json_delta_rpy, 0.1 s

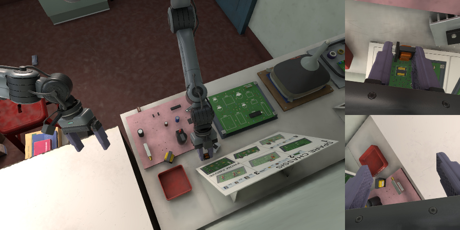R 359 -273 271, 59 -5 -80, -56 -75 -36, 94. L 547 75 41, 48 -13 -87, 25 97 0, 30. Base. Camera 697 -187 970, -37 24 -90, 55 84 0

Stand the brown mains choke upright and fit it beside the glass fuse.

{"left": {"position": {"x": -12.1, "y": 3.8, "z": 13.6}, "rotation": {"roll": 0.0, "pitch": 0.0, "yaw": 1.4}, "grip": 0.00}}
